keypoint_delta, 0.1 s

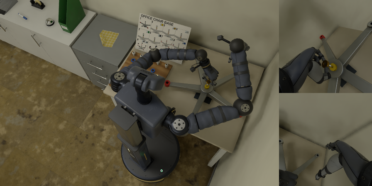R 447 1151 833, 0 100 0, 65 0 76, 96, tips 15 -12 123, 21 106 124, 4 106 125, -13 107 122, -28 104 102. L 318 1366 773, 0 100 0, -70 0 71, 12, tips 18 -28 106, 17 -65 108, 6 -45 63, -10 -43 56, -22 -42 50. Base. Camera 2300, -9 88 46, 99 11 0

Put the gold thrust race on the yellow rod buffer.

R500500500t500500500 L499503500509501492492501509t500491496i502511494m500501500r500501500l500500500 B500500500
